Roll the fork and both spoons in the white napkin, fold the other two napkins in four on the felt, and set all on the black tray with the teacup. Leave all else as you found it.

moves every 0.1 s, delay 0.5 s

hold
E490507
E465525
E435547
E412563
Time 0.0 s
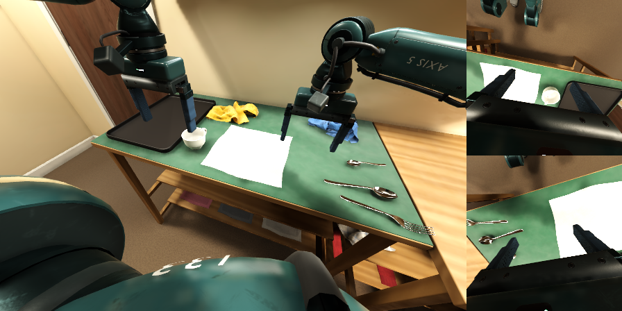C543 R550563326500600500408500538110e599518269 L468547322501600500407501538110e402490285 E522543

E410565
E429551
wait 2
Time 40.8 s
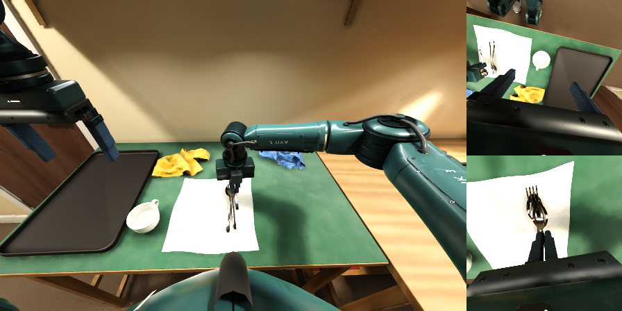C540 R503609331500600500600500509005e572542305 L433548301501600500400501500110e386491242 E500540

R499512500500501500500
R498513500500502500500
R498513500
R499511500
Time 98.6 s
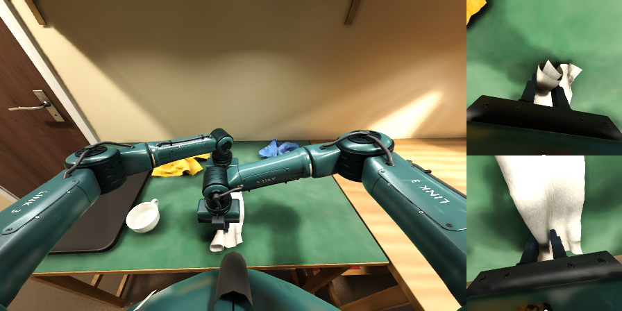C540 R493624305500600500600500500024e565550305 L495624347502600500600498499027e434558303 E500540

hold
hold
R500502500500500500497 L500501500
hold
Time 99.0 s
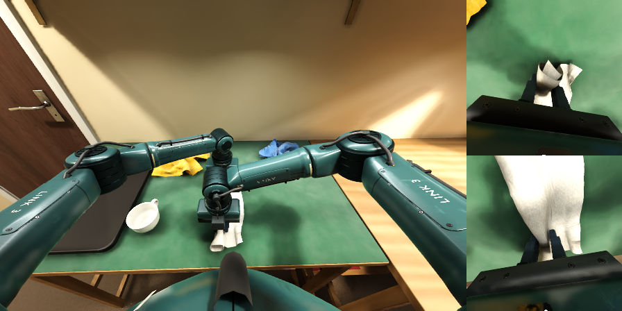C540 R493624305500600500600500500023e565550305 L495624347502600500600498499027e434558303 E500540

R500502499
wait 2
R500502499499500500500
R500501500499500500495 L500499500500500501495
R499498500 L499497500
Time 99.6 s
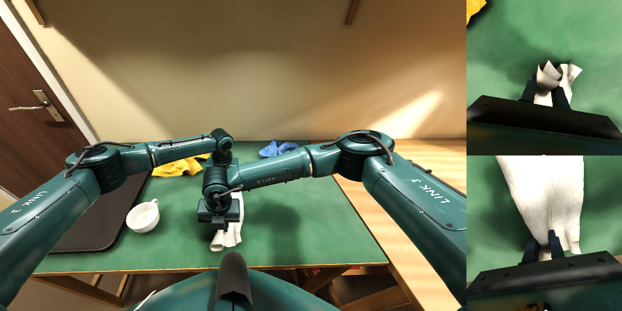C540 R493624305500600501600500499020e565550305 L495624347502600500600498499027e434558303 E500540

R499494499500500501495 L499493500500500501495e499492501
R498490499 L498488501
R498486500500500501497 L498484501501499501495
R498483500500500501494 L497483500500499502500
R497483500500500502500 L497483500500500502496
R498490500499500501508 L499490500
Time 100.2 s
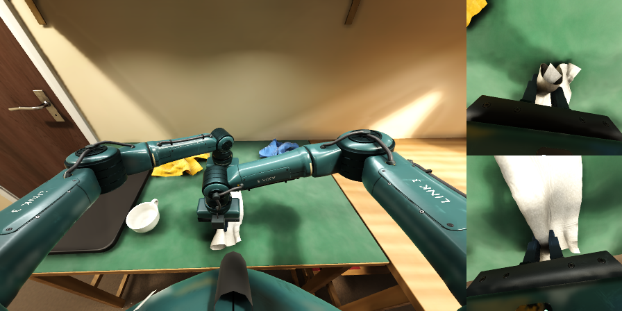C540 R493623305500600500600500499014e566549305 L495624346501600500600499499022e433556304 E500540

hold
R499500500500500500500
hold
R500500500
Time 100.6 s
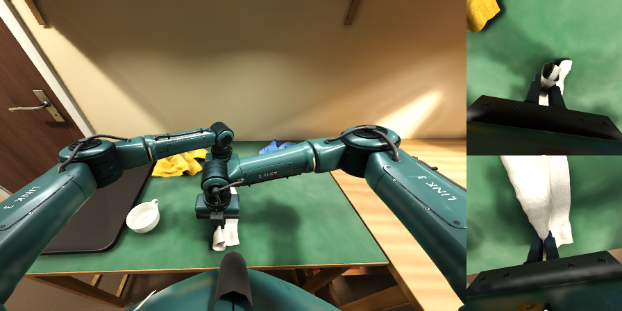C540 R492617305498600501600502500004e567546305 L493617347499600500600501500014e433552304 E500540

hold
hold
hold
R500500500500500500515 L500500500500500500515
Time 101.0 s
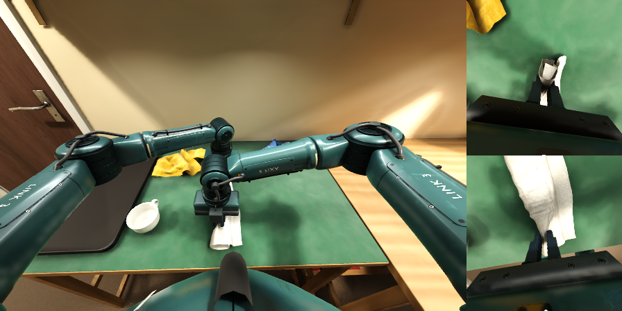C540 R492615305497600500600503499012e567546305 L493615347498600500600502499012e433552304 E500540

R501499500500500500530 L500499500500500499529
R501499500500500499500 L501498500
R501499501500500499533 L501497500500500499530
R501499501500500499500 L501497500500500499500
R501498501500500499529 L501497501500500498526
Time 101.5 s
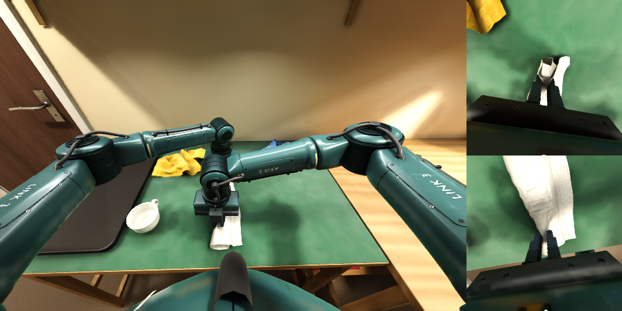C540 R492615305498600500600502499012e567546305 L493615347498600500600502499013e433552304 E500540

R500499500500500499500
R500499501 L501499501
R501500504 L501500503
R501501508 L501500506
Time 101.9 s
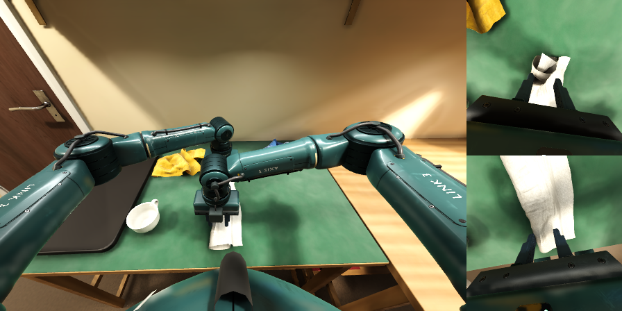C540 R492615305499600500600501500045e566545305 L494614347500600500600500499049e432552304 E500540

R501502511 L500501508
R501502512500500500508 L500501509500500500508
R500501511 L500501509
R500501508 L500501507
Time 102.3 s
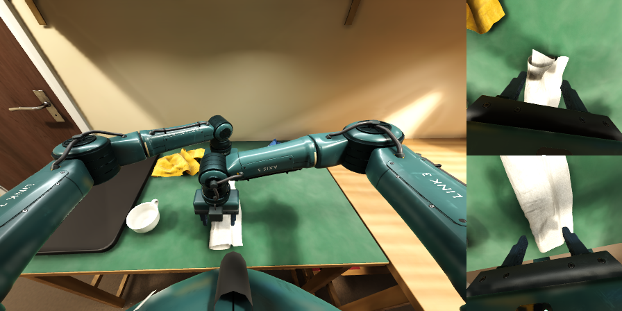C540 R492614306500600500600500499070e566545305 L494614347501600500600499499070e432552304 E500540

R500501504 L500500504
hold
hold
hold
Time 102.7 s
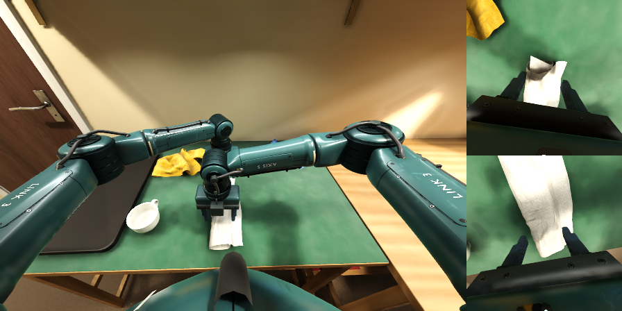C540 R493615311500600500600500499078e566545305 L494614351501600500600499499078e435552305 E500540

hold
hold
R500501500500500500506 L499502499
R500504500500500501511 L497505498500500501500
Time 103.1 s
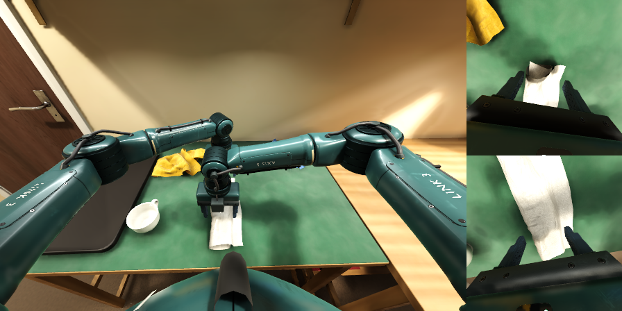C540 R493615312500600500600500499078e566545305 L494614352501600500600499499078e436552305 E500540

R500507500500500502500 L495508498500500502500
R501509500500500502505 L495509498500500503504
R501510500 L496510498
R500510500500500501500 L497510498500500501500
R499510500 L498511499500500501500
R500510500 L499511500
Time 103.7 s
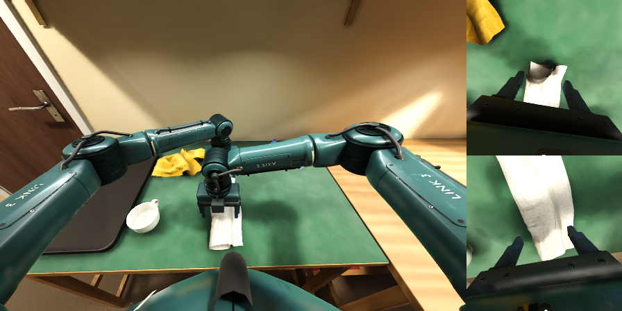C540 R493617312498600500600502499089e567546305 L493616352500600500600500499078e435553304 E500540

R500509500 L500511500
R500509500 L500511500
R500507499 L500509500
R500505499 L500506500
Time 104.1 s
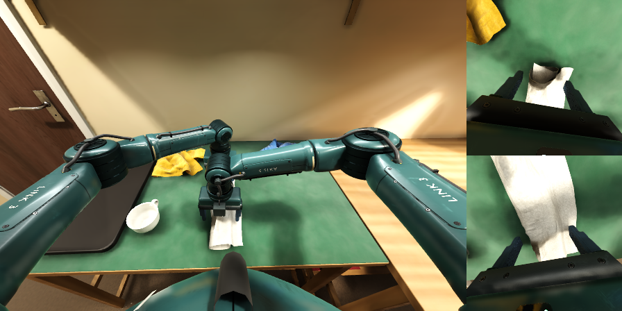C540 R493622312497600500600503499094e567549305 L492621351497600500600503499082e435555304 E500540

hold
R500502500
hold
hold
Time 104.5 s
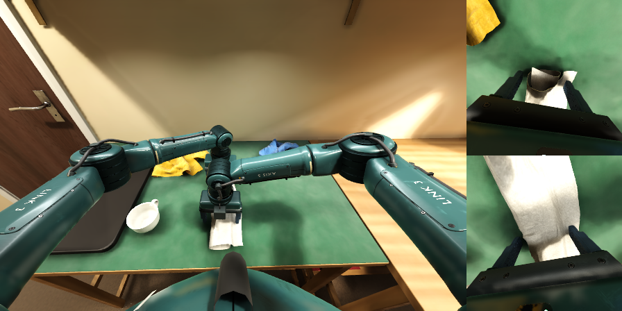C540 R493625312497600500600503499094e567551304 L492625351497600500600503499082e436557304 E500540

R501502500 L501501500
R503502500 L503501500
R505502500 L505501500
R507502500 L507501500
R509502500 L509501500
R510502500 L510501500
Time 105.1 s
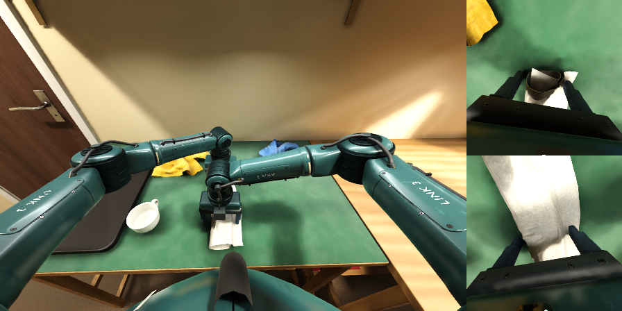C540 R493625312497600500600503500094e567551305 L492625351498600500600502499082e436557304 E500540

R509502500 L510501500
R508502500 L508501500
R507502500 L507501500
R505502501 L505501500
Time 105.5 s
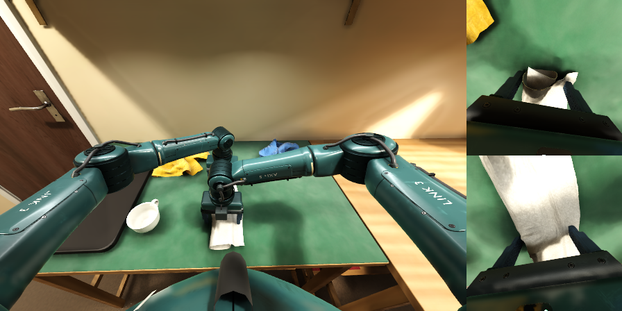C540 R495625312497600500600503500093e569551304 L494625351498600500600502499082e439557304 E500540

R503502500
R502502500
hold
hold
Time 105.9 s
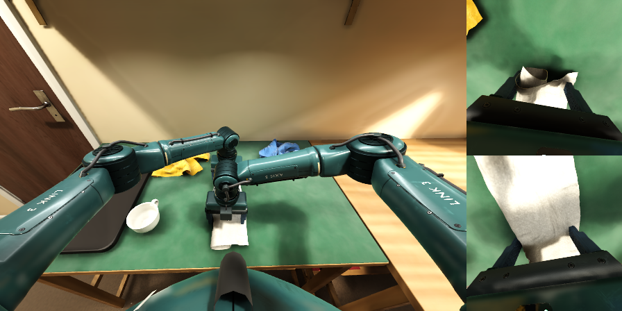C540 R498625312497600500600503500093e572551304 L498625351498600500600502499082e442558304 E500540

R501501500 L500500500500500499500
R501500500500500499500 L500499500500500498500
R500499500500500498500 L500499500500500497500
R499498500500500498493 L499498500500500497493
R497499500 L498499500
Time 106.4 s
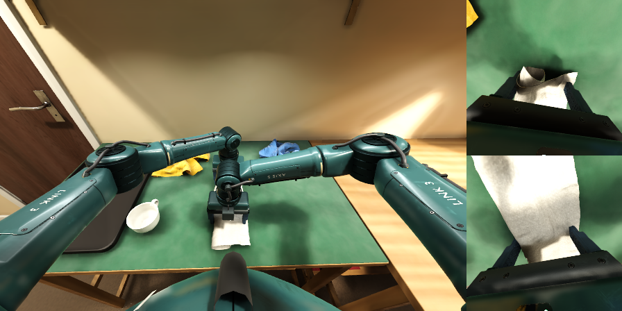C540 R499625312497600500600503500094e572551304 L499625351498600500600502499082e443558304 E500540

R496500501500500499493 L497500500500500500493
R496500500 L496500500500500500494
R495500500500500500493 L496500500500500500493
R495500500 L496501500500500500493
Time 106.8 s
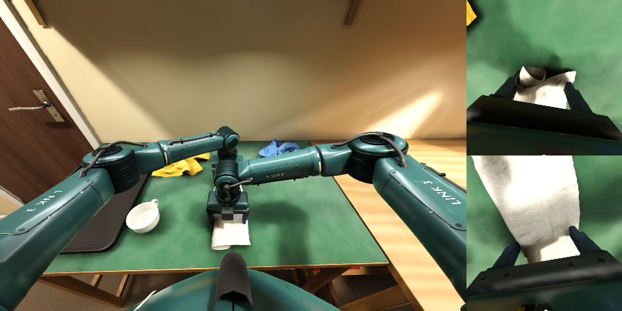C540 R498625312500600500600500500089e571550304 L498625351501600500600499499078e440558304 E500540

R496501500500500500493 L496501500500500500493
R496501500 L496501500e497496501
R496501500500500500493 L497500500500500500497
R497500500500500500492
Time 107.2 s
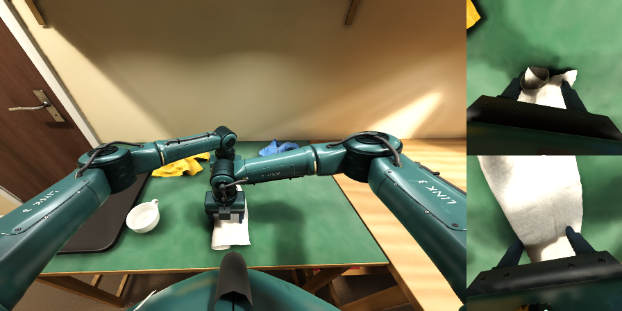C540 R497625312500600500600500500075e569550304 L497625351502600500600498499064e438558304 E500540

L499500500
hold
R500500500500500500493 L500500500500500500493
hold
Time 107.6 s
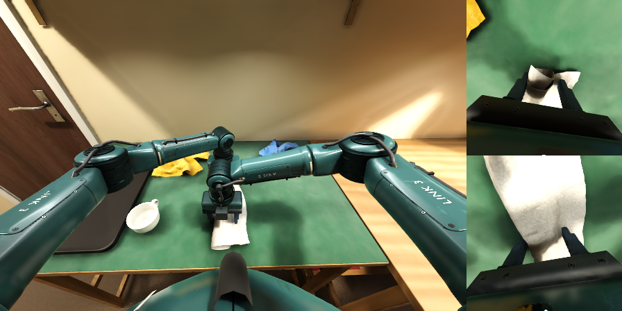C540 R495625312500600500600500499061e567551305 L495625351502600500600498499054e437557304 E500540

R500500500500500500497 L500501500
hold
hold
R500500500500500500494 L500500500500500500493
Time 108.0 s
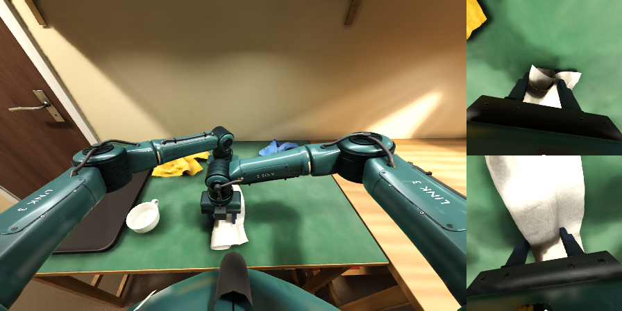C540 R494625312500600500600500500053e566551305 L495625351502600500600498499047e437557304 E500540

hold
R499501500
hold
hold
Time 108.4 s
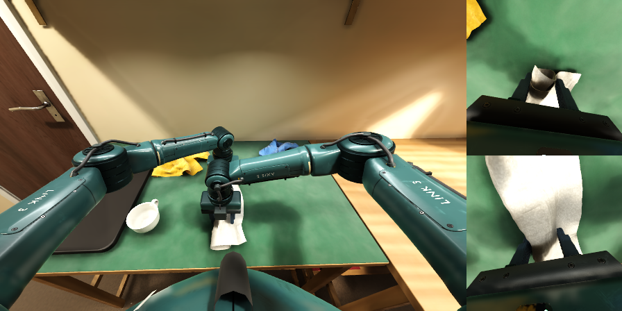C540 R494625312500600500600500500050e566551305 L495625351502600500600498499047e437557304 E500540

R500500500500500501493 L499500500500500500493
hold
R500500500500500500497
hold
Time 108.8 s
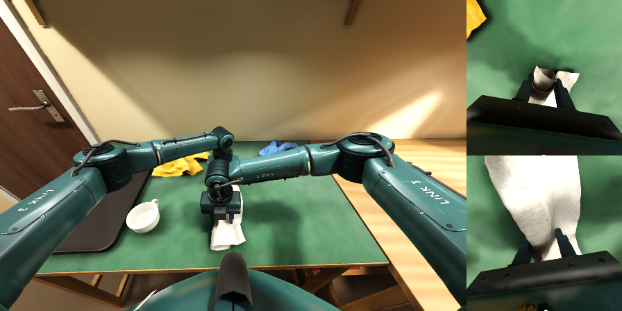C540 R494625312500600500600500500044e566551305 L495625351502600500600498499040e437557304 E500540

hold
R500500500500500500493 L500500500500500500493
hold
R499501500
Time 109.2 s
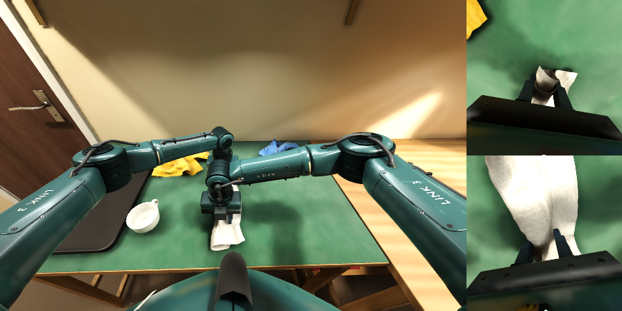C540 R494625312500600500600500500034e566551305 L495625351502600500600498499033e437557304 E500540

hold
hold
R500501500500500500493 L500501500500500500493
hold
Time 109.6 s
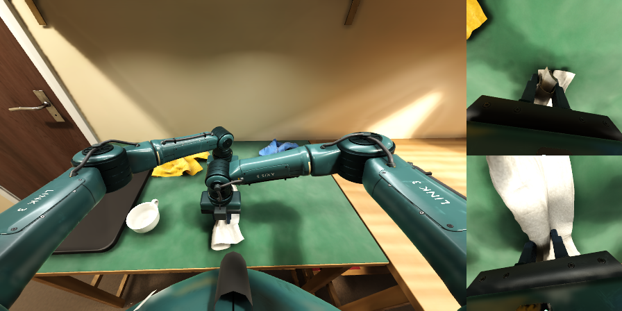C540 R494625312500600500600500500028e566551305 L495625351502600500600498499027e437557304 E500540

R499501500500500500497 L499501500
hold
hold
hold
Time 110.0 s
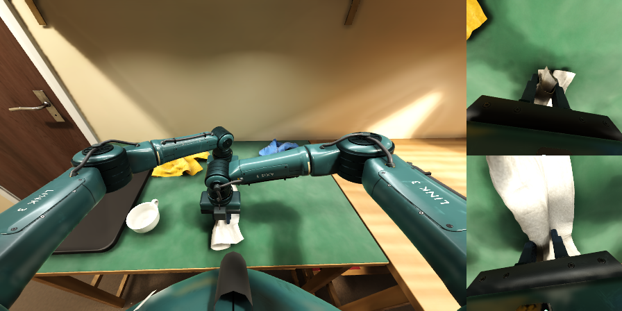C540 R494625312500600500600500500021e566551305 L495625351502600500600498499020e437557304 E500540

hold
hold
hold
hold
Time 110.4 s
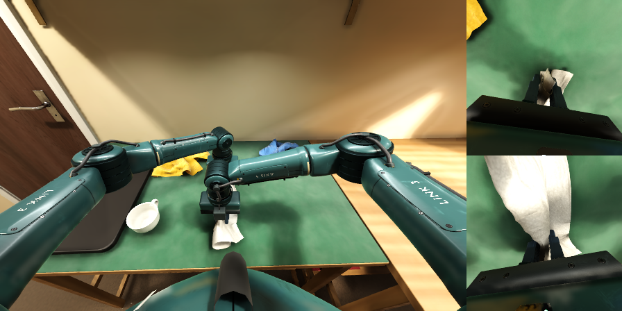C540 R494625312500600500600500500018e566551305 L495625351502600500600498499020e436557304 E500540

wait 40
R500501500500500500493 L500500500500500500493
hold
hold
L500501501500500500497
hold
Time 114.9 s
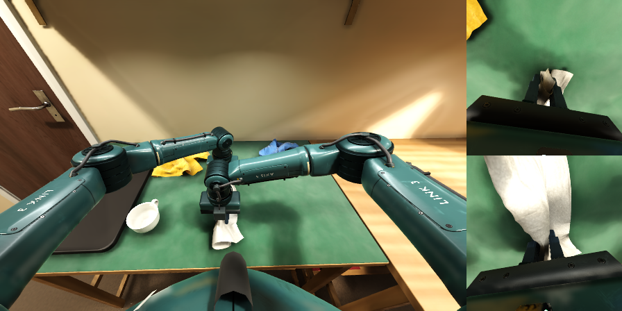C540 R494625312500600500600500500018e566551305 L495625351502600500600498499020e436557304 E500540

hold
R499501500500500500495 L499500500500500500497
hold
R500501500
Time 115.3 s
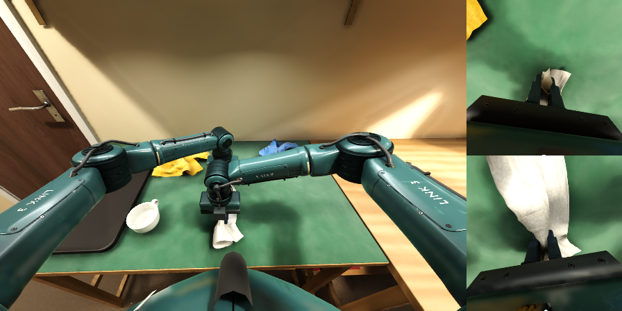C540 R494625312500600500600500500013e566551305 L495625351502600500600498499011e437557304 E500540

hold
R500501500500500500497 L500500500500500500497
hold
R500501500500500500497
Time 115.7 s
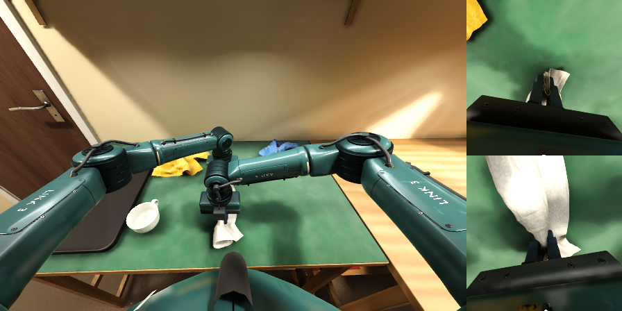C540 R494625312500600500600500500009e566551305 L495625351502600500600498499009e436557304 E500540

hold
L500500500500499501497
hold
L501500500500500500500
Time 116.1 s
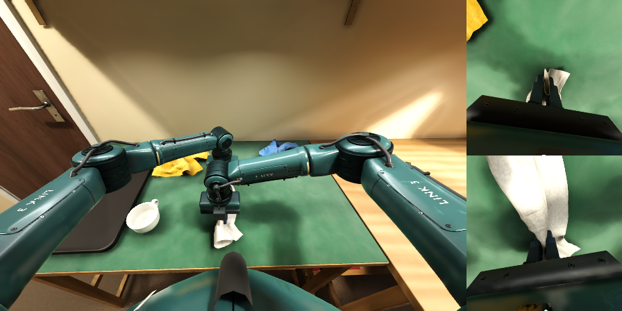C540 R494625312500600500600500500008e566551305 L495625351502600500600498499008e436557304 E500540

hold
hold
hold
R500499500 L500499499
